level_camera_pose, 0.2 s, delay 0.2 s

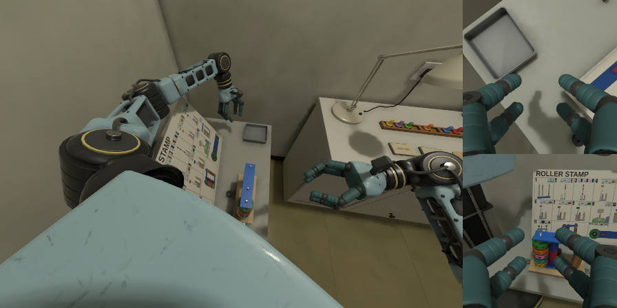R 200 363 133, -94 34 -3, -3 0 100, 32, tips 19 -24 131, 19 24 131, -19 24 131, -19 -24 131. L 7 512 530, 24 94 -26, -72 0 -69, 39, tips 19 28 132, 19 -27 131, -19 -27 131, -19 28 131. Base. Head 39 58. Camera 651, 0 85 53, 100 0 0
R550591283406534497497500600032t500500500i500500500m500500500r500500500 L502628382524594474428500431039t500500500i500500500m500500500r500500500 B500500500 E500500

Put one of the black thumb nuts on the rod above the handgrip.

R550591283406534497497500600033r500500499 L485630394541588478453500412039r500501500 E499500
